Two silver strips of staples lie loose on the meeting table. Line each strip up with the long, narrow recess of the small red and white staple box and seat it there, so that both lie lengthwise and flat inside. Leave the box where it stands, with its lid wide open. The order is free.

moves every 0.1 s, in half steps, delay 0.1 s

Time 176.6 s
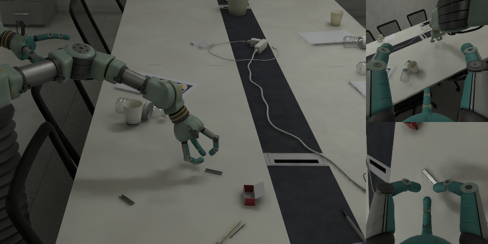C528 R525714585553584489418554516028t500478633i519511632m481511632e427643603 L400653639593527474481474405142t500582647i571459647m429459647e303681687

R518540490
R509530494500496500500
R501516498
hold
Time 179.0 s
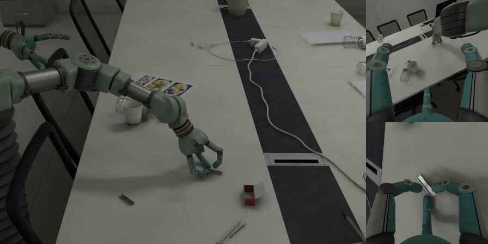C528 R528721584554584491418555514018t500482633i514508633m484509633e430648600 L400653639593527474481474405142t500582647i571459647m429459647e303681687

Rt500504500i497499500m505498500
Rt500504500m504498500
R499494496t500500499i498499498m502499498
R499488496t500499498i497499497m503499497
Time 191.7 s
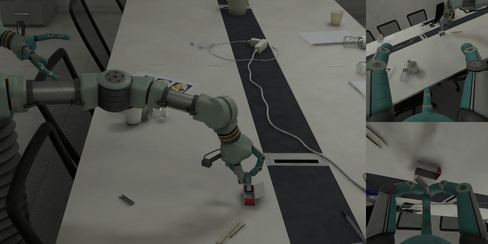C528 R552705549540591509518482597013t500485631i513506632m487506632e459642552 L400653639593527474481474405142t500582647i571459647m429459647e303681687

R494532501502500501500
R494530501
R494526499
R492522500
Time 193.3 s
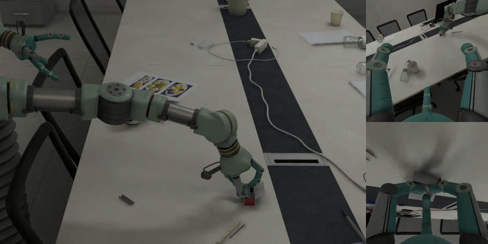C528 R552715549539591510519481596013t500485631i513506632m487506632e459648549 L400653638593527474481474405142t500582647i571459647m429459647e303681687

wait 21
Rt500499501i498500499m502500499
Rt500497501i501502500m499502500
Rt500495501i504504500m496504500
Rt500495501i505504500m495504501
hold
hold
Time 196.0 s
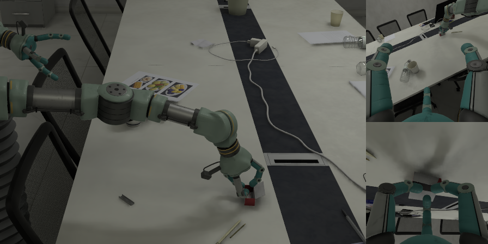C528 R552715549539591510519481596023t500480632i517510632m483510632e459648549 L400653638593527474481474405142t500582647i571459647m429459647e303681687

hold
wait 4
Re503496493
Rt500498500i501501500m499501500
R492482500
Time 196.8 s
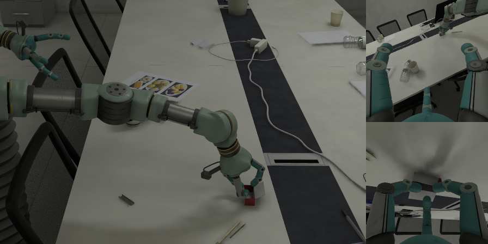C528 R552715549539591510519481596026t500479633i518510632m482510633e459648549 L400653638593527474481474405142t500582647i571459647m429459647e303681687

R486464501
R472440505502502500500
R455424511504506499500
R456422521514516497500
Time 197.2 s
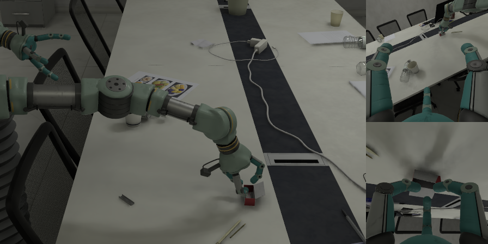C528 R550710549540591510519481596028t500478633i519511632m481511633e458640557 L401653638593527474481474405142t500582647i571459647m429459647e303681687

R472430537528530495500
R491442547540542495500e482452535
R501452555546550495500e488464526
R499456556550554496500
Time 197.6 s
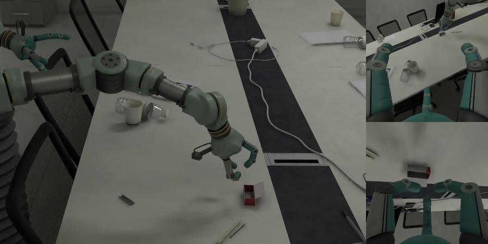C528 R547699555544588517533467588029t500478633i519511632m481511633e455630565 L400653639593527474481474405142t500582647i571459647m429459647e303681687

R493460555550558496500
R482464554551558498500
R473468550549560501500
R464472546550560503500
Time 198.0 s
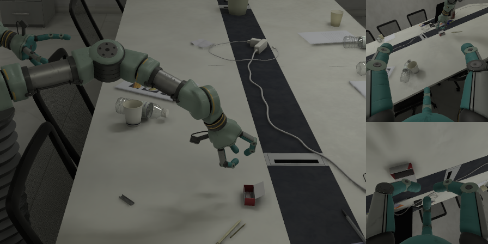C528 R546694564552582525555445563029t500478633i519511632m481511633e451624572 L400653638593527474481474405142t500582647i571459647m429459647e303681687

R455478544550562503500
R446484540548562505500
R437490536547564507500
R427496530547564507500e445468564
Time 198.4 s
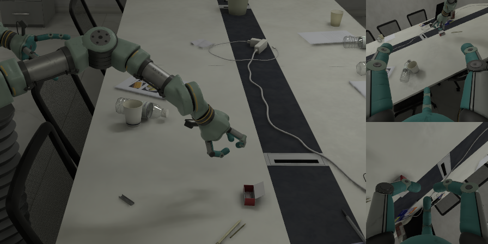C528 R540691571559576528571435526029t500478633i519511632m481511633e444619582 L400653639593527474481474405142t500582647i571459647m429459647e303681687

R418502526545564510500
R408508520544566510500
R399514516542566513500
R391518509540568513500
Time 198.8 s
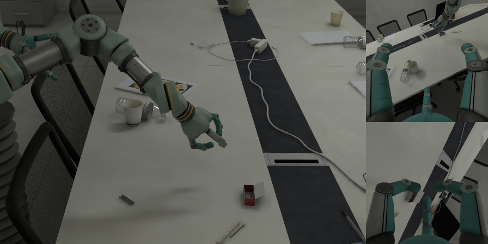C528 R528691575565572524576437484029t500478633i519511632m481511633e434614592 L400653639593527474481474405142t500582647i571459647m429459647e303681687

R384522503538568514500
R378524496534568514500
R373524491532568515500e424480553
R369520484528568514500e423476547
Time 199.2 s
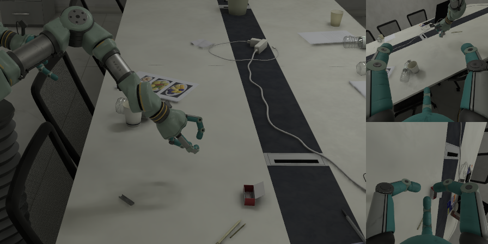C528 R511695575567573515567450446029t500478633i519511632m481511633e423612601 L400653639593527474481474405142t500582647i571459647m429459647e303681687

R367518476526568514500
R365516468522568513500
R366516462518568514500
R368518453515568513500
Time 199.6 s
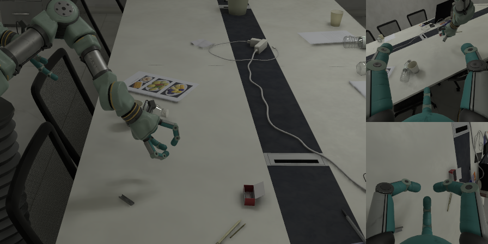C528 R490698572564576502545464419029t500478633i519511632m481511633e411608608 L400653639593527474481474405142t500582647i571459647m429459647e303681687

R370518445511568512500e443478518
R376520437508568508500e461474507
R382520429506568507500e479472497
R395518428501562504500e490478494
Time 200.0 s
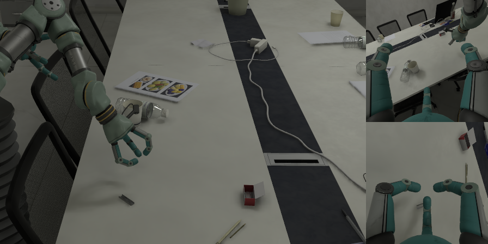C528 R470702563558580485515471405029t500478633i519511632m481511633e403605610 L400653639593527474481474405142t500582647i571459647m429459647e303681687

R412518431499554502500
R433516442497542503500
R456516455498530500500
R475512471498518500500
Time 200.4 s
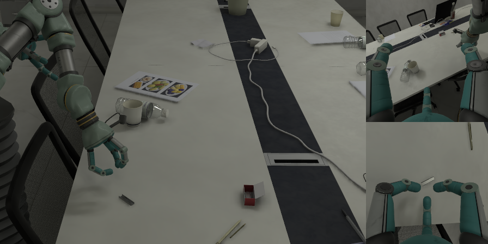C528 R457704553550581469488471405029t500478633i519511632m481511633e403604610 L400653639593527474481474405142t500582647i571459647m429459647e303681687

R488508482
R496502491500504500500
hold
hold
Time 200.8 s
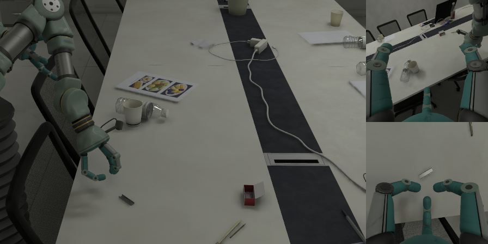C528 R455706550548581466483470406029t500478633i519511632m481511633e403606610 L400653639593527474481474405142t500582647i571459647m429459647e303681687

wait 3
R501500498
R503502497
hold
hold
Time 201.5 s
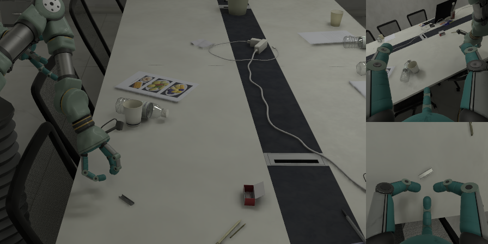C528 R455706550548581466483471406029t500478633i519511632m481511633e404606610 L400653639593527474481474405142t500582647i571459647m429459647e303681687

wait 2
R507508494
R516520490e521530501
R531538482500498502500e534556504
R542552476
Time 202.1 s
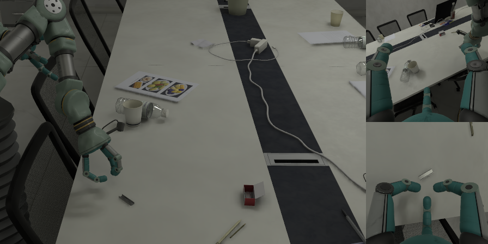C528 R457708549548581466483471406029t500478633i519511632m481511633e406609610 L400653639593527474481474405142t500582647i571459647m429459647e303681687

R543558475
R538556479500498500500
R525546486500498500500
R512534491
